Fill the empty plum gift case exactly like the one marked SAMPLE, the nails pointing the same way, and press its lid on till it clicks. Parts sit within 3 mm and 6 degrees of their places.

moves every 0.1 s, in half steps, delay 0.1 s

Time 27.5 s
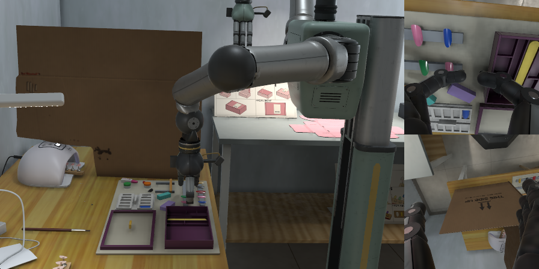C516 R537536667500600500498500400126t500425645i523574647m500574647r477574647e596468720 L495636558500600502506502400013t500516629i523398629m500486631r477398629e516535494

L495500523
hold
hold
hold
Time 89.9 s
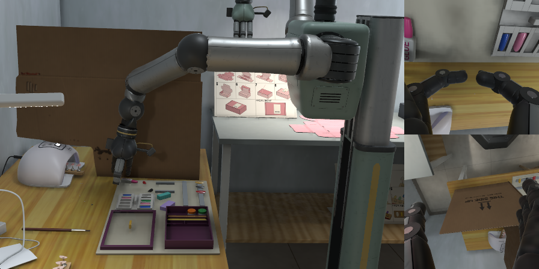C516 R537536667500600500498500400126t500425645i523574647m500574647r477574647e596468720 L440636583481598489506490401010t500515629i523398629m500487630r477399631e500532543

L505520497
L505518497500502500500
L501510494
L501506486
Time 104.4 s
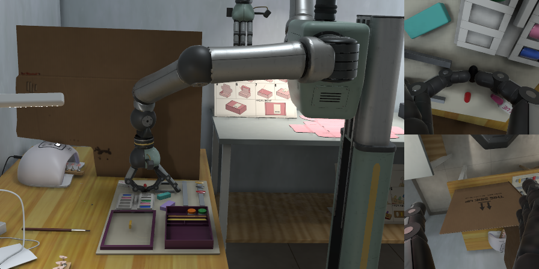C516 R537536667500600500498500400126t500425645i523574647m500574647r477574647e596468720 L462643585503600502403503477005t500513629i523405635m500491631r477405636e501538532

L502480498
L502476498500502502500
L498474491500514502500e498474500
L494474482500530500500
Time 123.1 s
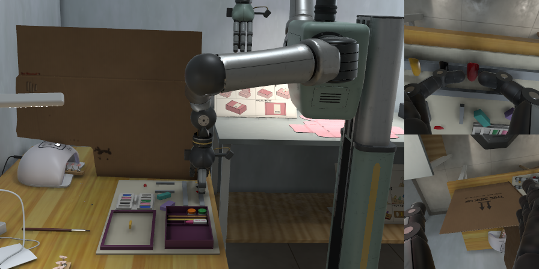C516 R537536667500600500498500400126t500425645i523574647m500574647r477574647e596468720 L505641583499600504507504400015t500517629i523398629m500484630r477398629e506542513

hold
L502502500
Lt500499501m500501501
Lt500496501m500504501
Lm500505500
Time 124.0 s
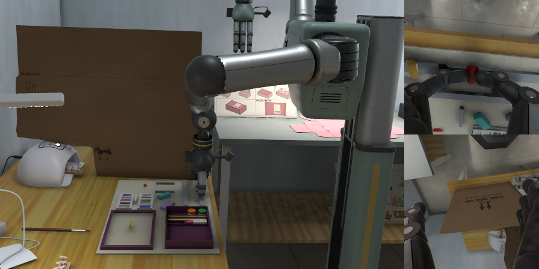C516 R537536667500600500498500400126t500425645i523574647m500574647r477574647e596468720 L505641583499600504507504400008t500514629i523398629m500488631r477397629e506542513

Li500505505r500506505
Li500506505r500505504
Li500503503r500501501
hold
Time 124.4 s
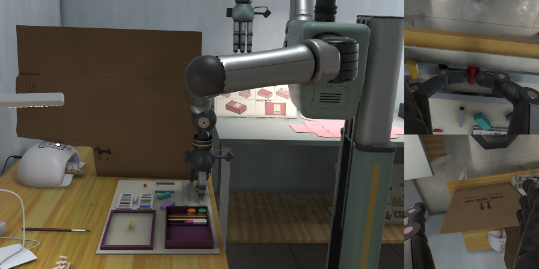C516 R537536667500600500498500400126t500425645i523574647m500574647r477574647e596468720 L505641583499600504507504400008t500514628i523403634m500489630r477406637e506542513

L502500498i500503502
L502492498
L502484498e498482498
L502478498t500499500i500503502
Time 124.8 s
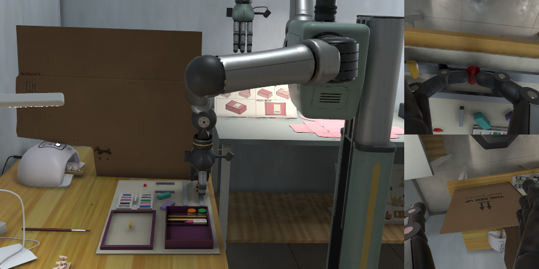C516 R537536667500600500498500400126t500425645i523574647m500574647r477574647e596468720 L505640583499600504507504400008t500514628i523406636m500489630r477404635e506541513

L498478498i500503502
L486482491
L470486481
L449490470m500502500
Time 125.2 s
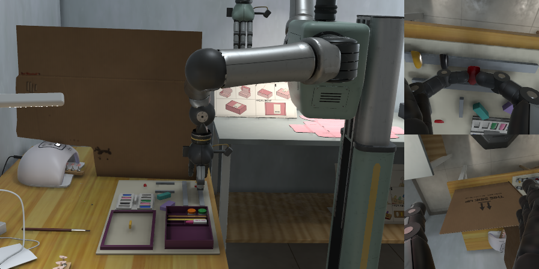C516 R537536667500600500498500400126t500425645i523574647m500574647r477574647e596468720 L501636581499600504507504400007t500514628i523409638m500489630r477404635e507537511

L433494460
L420496453t500498500
L415496450m500502499
L413498449t500498499e505490489
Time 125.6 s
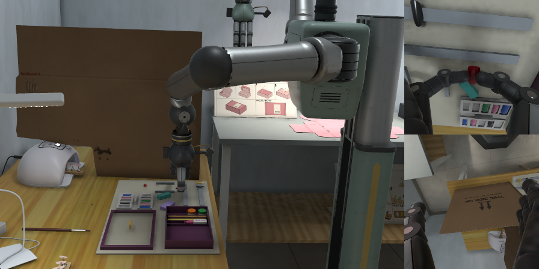C516 R537536667500600500498500400126t500425645i523574647m500574647r477574647e596468720 L485635572499600504507504400007t500514629i523409638m500489631r477404635e509536506

Re499500496 L411498449m500503499e501488496
L413500451e497494503
Re493494503 L413500449e496496509
L416502452e490500516
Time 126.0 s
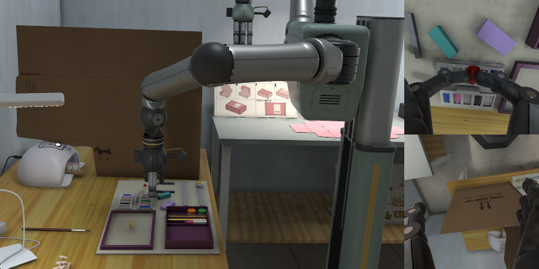C516 R537536667500600500498500400126t500425645i523574647m500574647r477574647e596469719 L465636560500600504507504400006t500514628i523409638m500490631r477404635e509534506

Re493492505 L425502458502500502500e491500523
L444504467
L460496479
L482502488
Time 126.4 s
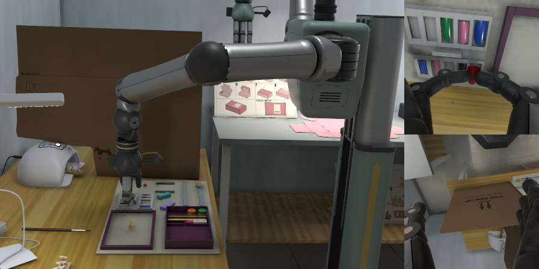C516 R537536667500600500498500400126t500425645i523574647m500574647r477574647e595468720 L452636553499600504506504400006t500514628i523409638m500490631r477404635e507534510

hold
hold
hold
hold
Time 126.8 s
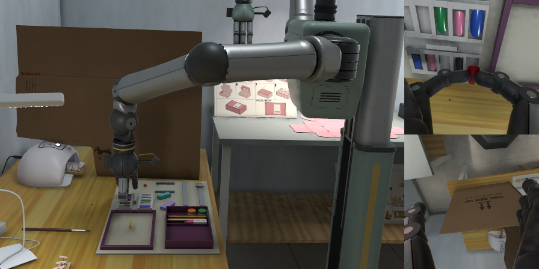C516 R537536667500600500498500400126t500425645i523574647m500574647r477574647e596468720 L451636552499600504506504400006t500514628i523409638m500490631r477404635e507534510

L500506500
L500514502500502500500
L502518502
L502516502
L502510500
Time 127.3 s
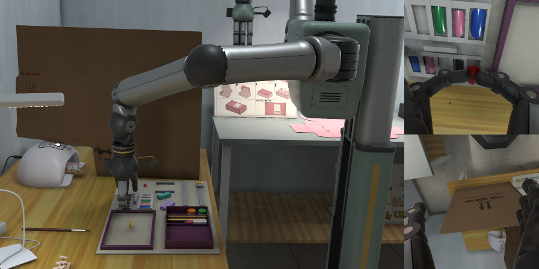C516 R537536667500600500498500400126t500425645i523574647m500574647r477574647e596468720 L451640553499600504506504400006t500514628i523409638m500490631r477404635e507536511

L502506498
hold
hold
hold
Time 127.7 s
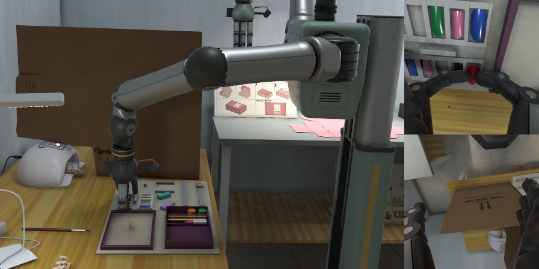C516 R537536667500600500498500400126t500425645i523574647m500574647r477574647e596468720 L451641553499600505505505400006t500514628i523408637m500490631r477404635e507537511

Lm500502499
Lt500499500i500501500m500501500
Lt500501500i500501500m500499500
Li500500501
Lt500502500i500501501m500498500
Lt500502500i500501501m500498500
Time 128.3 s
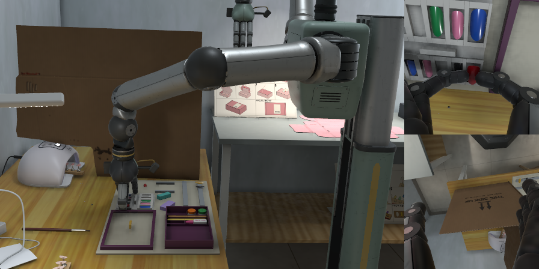C516 R537536667500600500498500400126t500425645i523574647m500574647r477574647e596468720 L451641552499600505506505400008t500515628i523407637m500489631r477404635e507537511

Lt500503500i500501500m500497500
Lt500503500i500501500
Lt500503500
Li500501501
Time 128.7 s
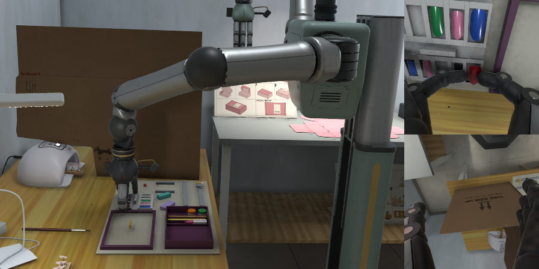C516 R537536667500600500498500400126t500425645i523574647m500574647r477574647e596468720 L451641553499600505505505400014t500517628i523407637m500486631r477404635e507537511

Li500502502
L502492500
L502484500
L500476500i500501501
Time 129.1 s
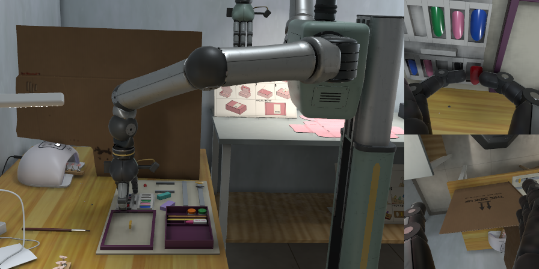C516 R537536667500600500498500400126t500425645i523574647m500574647r477574647e596468720 L451640553499600504505504400015t500518628i523409638m500486631r477404635e507536511

L500472500i500499500
L502482500i500499499
hold
L502498498t500499500
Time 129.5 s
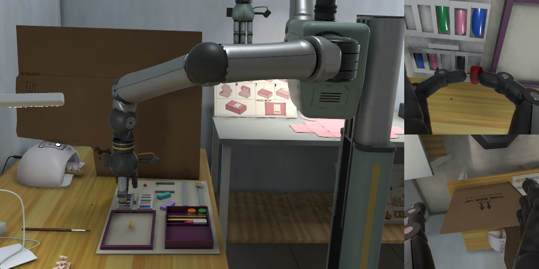C516 R537536667500600500498500400126t500425645i523574647m500574647r477574647e596468720 L451636553499600504506504400015t500519628i523409638m500486631r477404635e507534510

hold
L504498501t500501500m500498500
L515498507500504500500t500502500i500495496m500496500r500497498
L529498515500508500500i500492494r500496496
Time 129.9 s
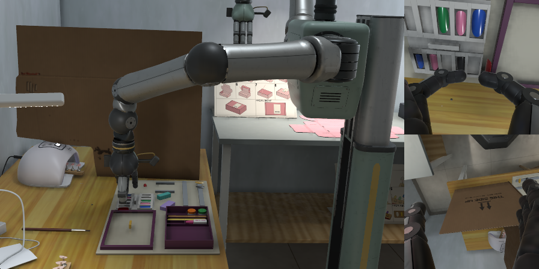C516 R537536667500600500498500400126t500425645i523574647m500574647r477574647e596468720 L452636553499600504504504400016t500519628i523407637m500484631r477403634e507534510

L545498527500512500500i500492494r500495496
L559498536500518500500i500494495
L572498543500522500500i500496497e502492492
L578498546500522500500t500500501r500496496
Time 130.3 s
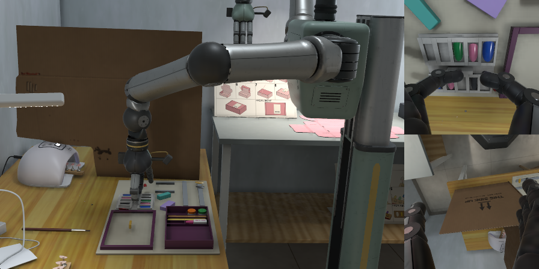C516 R537536667500600500498500400126t500425645i523574647m500574647r477574647e596468720 L464636561499600504492504400020t500520628i523399630m500482631r477400632e508533507

L578498546500522500500
L577500548500522498500r500497497
L579500549500522498500r500497498
L578498546500522500500
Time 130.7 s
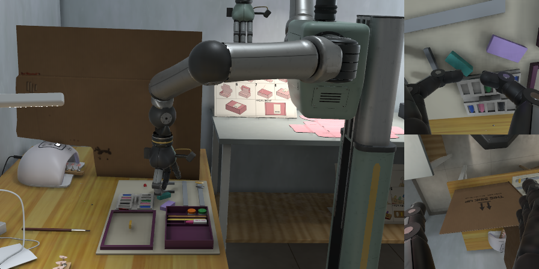C516 R537536667500600500498500400126t500425645i523574647m500574647r477574647e596468720 L480636572500600504476504403020t500520629i523398629m500482631r477400632e508534508

L576498546500522500500r500497497
L575498548500522500500e487500530
L573498547500522500500r500499499e486498536
L566498546500520500500e484502542
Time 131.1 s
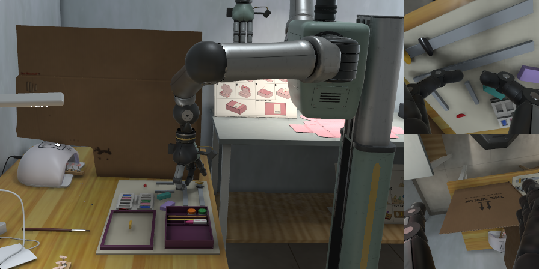C516 R537536667500600500498500400126t500425645i523574647m500574647r477574647e596468720 L496636582500600504460503409020t500520629i523398629m500482631r477398629e506534514

L552498553500514498500
L535498555500510498500
L521500535
L508500510
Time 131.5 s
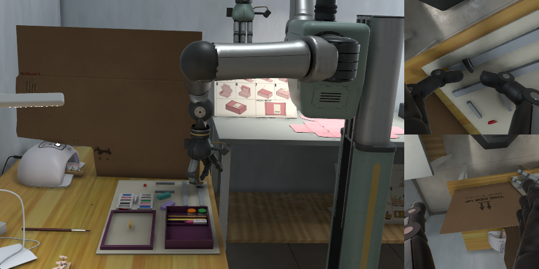C516 R537536667500600500498500400126t500425645i523574647m500574647r477574647e595468720 L504636593501600503452504412020t500520629i523398629m500482631r477397629e503535523

hold
hold
hold
L502508500
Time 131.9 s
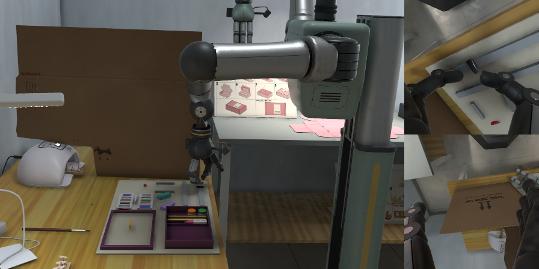C516 R537536667500600500498500400126t500425645i523574647m500574647r477574647e595468720 L504636593502600504453504412020t500520629i523398629m500482631r477397629e503535523

L502518500500502502500
L502522498
L500522498
L500516498
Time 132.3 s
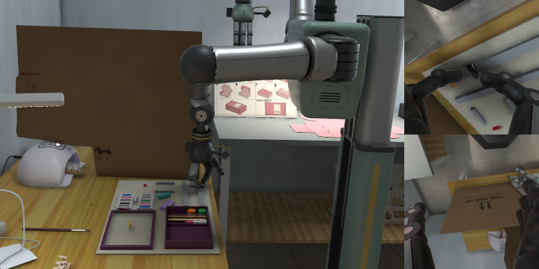C516 R537536667500600500498500400126t500425645i523574647m500574647r477574647e596468720 L504640593501600503452503412020t500520629i523398629m500482631r477397629e503538524

L502510498
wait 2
Lt500499500m500502500
Lt500496500m500505500
hold
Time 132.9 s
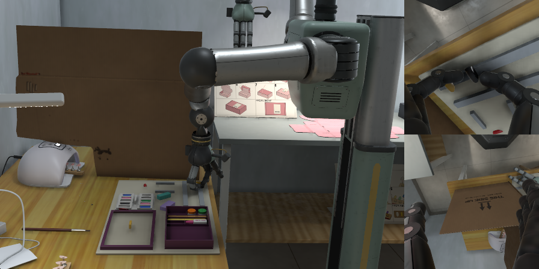C516 R537536667500600500498500400126t500425645i523574647m500574647r477574647e595468720 L504641593501600503452503412017t500519628i523398629m500484630r477397629e503539524

Lm500505500
Lt500497501m500505500
Lt500497501m500505500
Lt500497501m500505500
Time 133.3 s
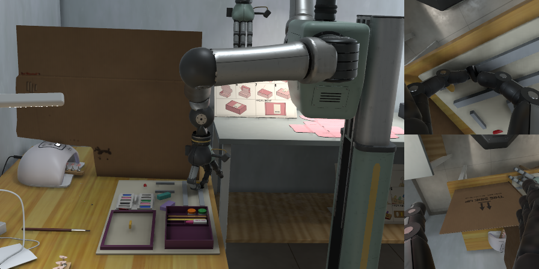C516 R537536667500600500498500400126t500425645i523574647m500574647r477574647e595468720 L504641593501600503452503412008t500515628i523398629m500490630r477397629e503539524

Lt500497500m500505500
Lt500499500m500502500
Li500501501m500503498r500502502
Li500503503r500506505
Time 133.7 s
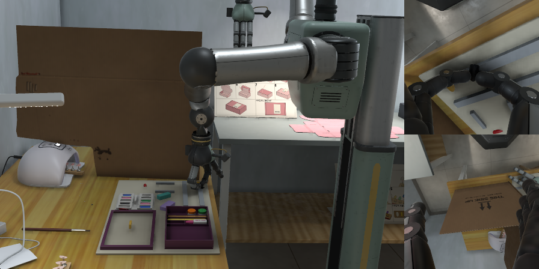C516 R537536667500600500498500400126t500425645i523574647m500574647r477574647e595468720 L504641593501600503452503412005t500514629i523398630m500492631r477398629e503539524

Li500504504
Li500504504r500506505
Li500504503r500506504
hold
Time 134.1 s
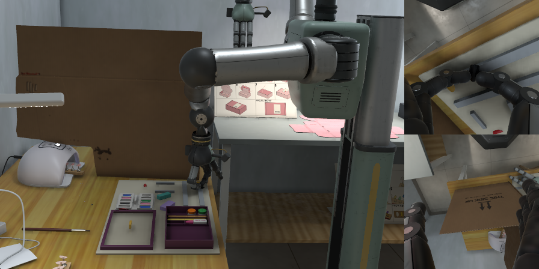C516 R537536667500600500498500400126t500425645i523574647m500574647r477574647e595468720 L504641593501600503452503412005t500514628i523403634m500491630r477404635e503539524

Li500502501r500504503
L502494498i500503502
L501486494i500504503r500502501
L489476469502494500500i500504503
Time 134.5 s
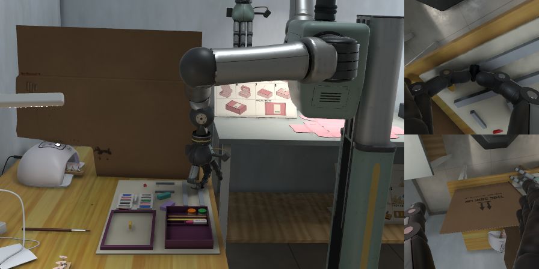C516 R537536667500600500498500400126t500425645i523574647m500574647r477574647e595468720 L504640593501600503452503412005t500515629i523406636m500492630r477408638e503538524

L474472445500488500500t500499499
L453480444500480500500e513478454
L437490459500474500500
L427494467500470500500
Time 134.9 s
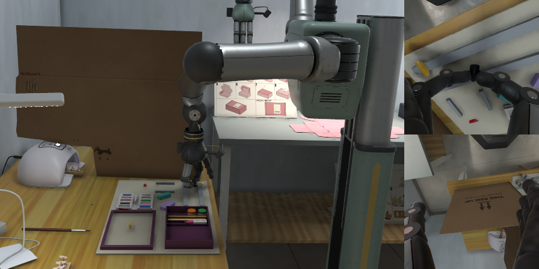C516 R537536667500600500498500400126t500425645i523574647m500574647r477574647e596468720 L495636582500600504464504407005t500515628i523409638m500492630r477410638e506534514

L420494465500468500500
L418498465500468500500
L420500463500468500500
L426502465500468502500
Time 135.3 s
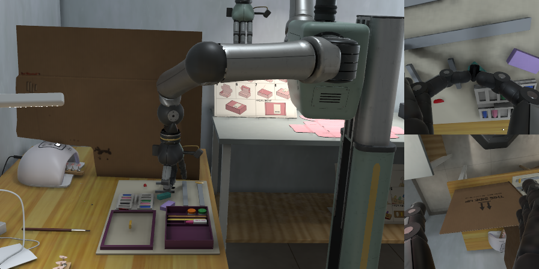C516 R537536667500600500498500400126t500425645i523574647m500574647r477574647e596468720 L477636575500600504488504401005t500515628i523409638m500492630r477410638e507535511

L435502469500472502500e501500504
L450500476500478500500e496500509
L465500484500486502500e498498508
L483502492500492502500e499500506
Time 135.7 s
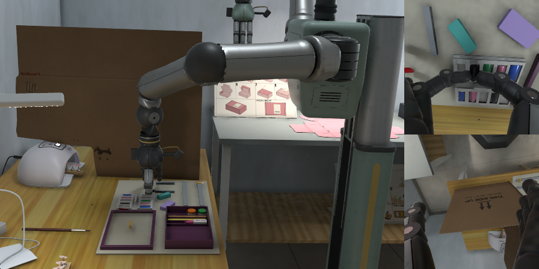C516 R537536667500600500498500400126t500425645i523574647m500574647r477574647e596468720 L465637569499600504505504400005t500515628i523409638m500492630r477410638e506535512

Le499500504
hold
hold
L496502501502502500500
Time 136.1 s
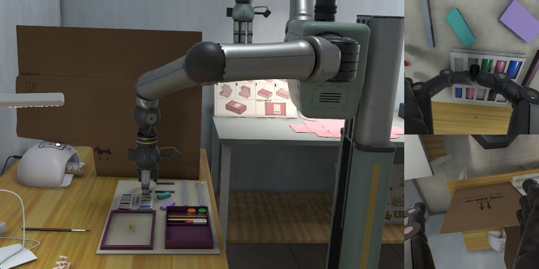C516 R537536667500600500498500400126t500425645i523574647m500574647r477574647e596468720 L465637569499600503506504400005t500515628i523409638m500492630r477410638e506534513

L493504503504502499500
L496514501
L500520500
L502518500
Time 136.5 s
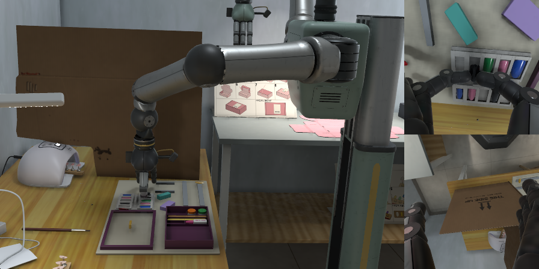C516 R537536667500600500498500400126t500425645i523574647m500574647r477574647e596468720 L463640569499600505505505400005t500515628i523409638m500492630r477410638e506536513

L502508500
hold
L502500498
hold
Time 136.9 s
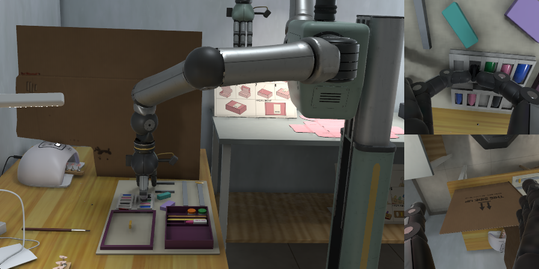C516 R537536667500600500498500400126t500425645i523574647m500574647r477574647e596468720 L463641569499600505505505400005t500515628i523409638m500492630r477410638e506537513

hold
hold
L502498498
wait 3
Lm500501500
Lt500499500m500501500
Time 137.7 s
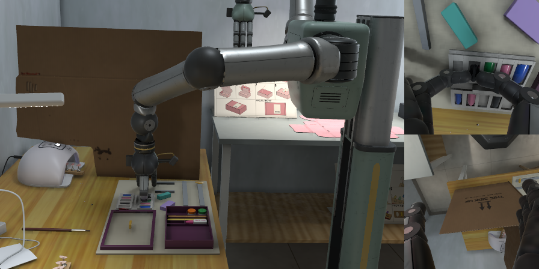C516 R537536667500600500498500400126t500425645i523574647m500574647r477574647e596468720 L463641569499600505505505400005t500515628i523409638m500492630r477410638e506537513

Lt500501500m500499500
L502500498
Lt500502500m500498500
Lt500503500m500498500
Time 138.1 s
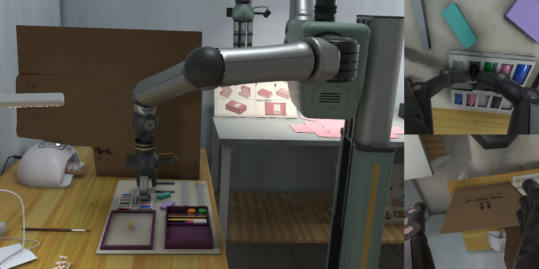C516 R537536667500600500498500400126t500425645i523574647m500574647r477574647e596468720 L463641569499600505505505400006t500515628i523409638m500491630r477410638e506537513

Lt500504500m500497500
Lt500505500
hold
hold
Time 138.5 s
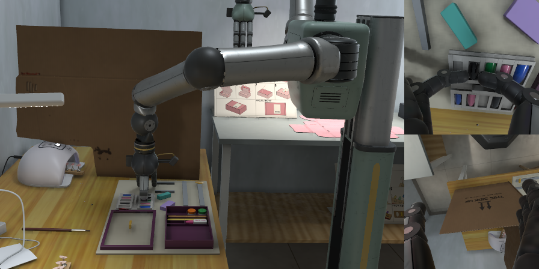C516 R537536667500600500498500400126t500425645i523574647m500574647r477574647e596468720 L463641569499600505505505400012t500518628i523409638m500488630r477410638e506537513

L502494498t500502501
L502486498
L502478500t500499501i500497498m500498500r500497498
L502474500t500497501i500493495m500497500r500493495
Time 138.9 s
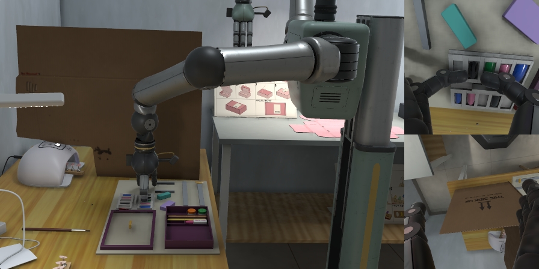C516 R537536667500600500498500400126t500425645i523574647m500574647r477574647e596468720 L464639569499600505505505400015t500520628i523409638m500488631r477410638e506536513

L500478498t500496500i500491493r500491494
Lt500497500i500492494r500492494
Lr500494496
Li500497497
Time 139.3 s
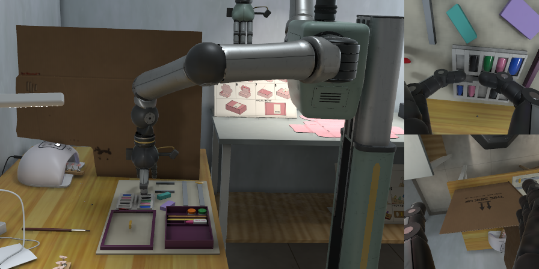C516 R537536667500600500498500400126t500425645i523574647m500574647r477574647e596468720 L463636569499600505505505400014t500517629i523399631m500485631r477400632e506535512

L502498500r500498498
Li500497498
hold
L502498500
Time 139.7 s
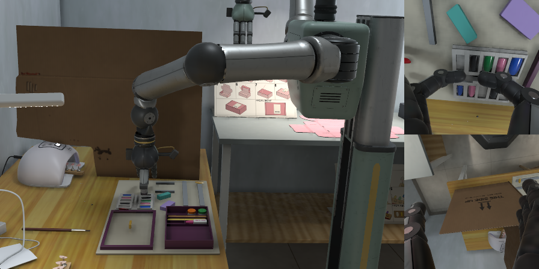C516 R537536667500600500498500400126t500425645i523574647m500574647r477574647e596468720 L463636569499600505505505400014t500517629i523399631m500485631r477398630e506535512

Li500499499
hold
hold
L502498509500514500500m500501500
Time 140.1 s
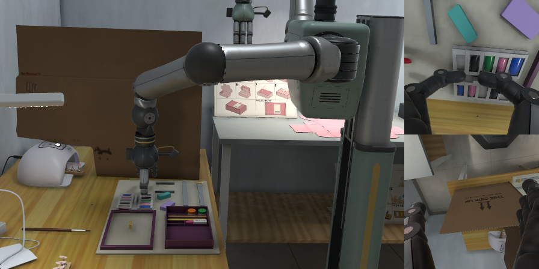C516 R537536667500600500498500400126t500425645i523574647m500574647r477574647e596468720 L463636569499600505505505400014t500517629i523398629m500485631r477398629e506535512

L502498519500530500500t500498499i500503503m500503498r500502502
L499500533500550500500t500499500i500499500m500501500r500499500
L495502542500566502500i500501500m500502500r500500501
L494502552498578502500t500499500i500502501m500502500r500504503
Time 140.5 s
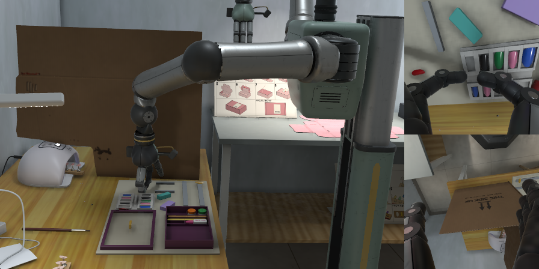C516 R537536667500600500498500400126t500425645i523574647m500574647r477574647e596468720 L463636576501600505470505405012t500516628i523398630m500487630r477397629e504534519

L496500554498582502500i500499499m500500501r500501500e482482570
L496500554500582500500t500499500i500498498r500498498e486480571
L496502554500584500500i500495495r500496496e488484571
L498502553500580502500i500496496e493486568
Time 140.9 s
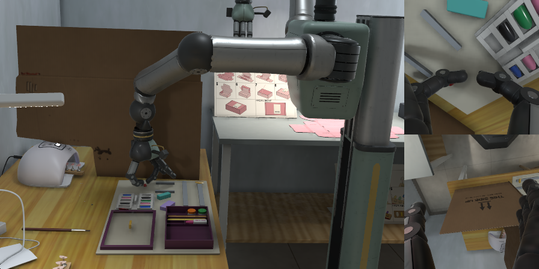C516 R537536667500600500498500400126t500425645i523574647m500574647r477574647e596468720 L461637588503600503420504440011t500515629i523402633m500487631r477401632e501530534

L498500547500572502500i500497498r500496496
L498500534500556500500r500496496
L498500526502540500500i500496496r500496496
L501500513502520500500
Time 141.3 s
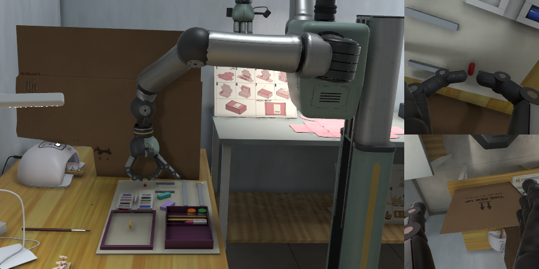C516 R537536667500600500498500400126t500425645i523574647m500574647r477574647e596468720 L461637596503600501402503479011t500515629i523400631m500487631r477402633e500528545

L502498500500506500500
Lr500493494
hold
Lr500496496
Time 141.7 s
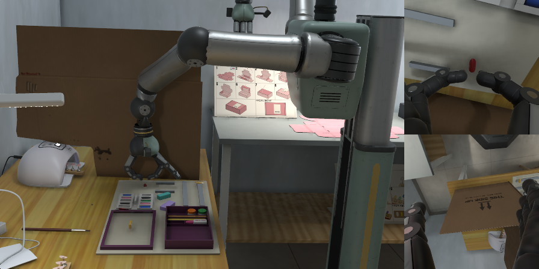C516 R537536667500600500498500400126t500425645i523574647m500574647r477574647e596468720 L461637597503600501402503482011t500515629i523398629m500487631r477399630e500528546

hold
hold
L503500497r500496497
Lr500496496
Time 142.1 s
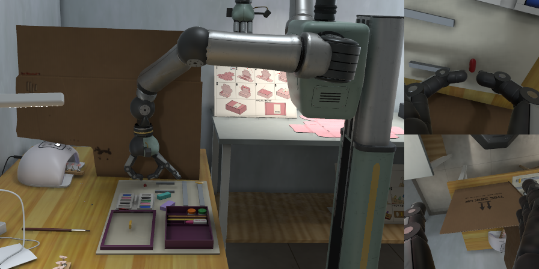C516 R537536667500600500498500400126t500425645i523574647m500574647r477574647e596468720 L461638597503600501402503482011t500515629i523398629m500487631r477401632e500528546

hold
Lr500499499
hold
L500504498
L500512500500502502500
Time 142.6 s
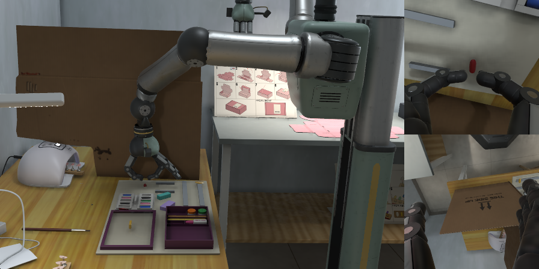C516 R537536667500600500498500400126t500425645i523574647m500574647r477574647e596468720 L461638596503600501402503482011t500515629i523398629m500487631r477397629e500528546

L502518500502504502500
L502522498
L502518498500500500500
L502512498
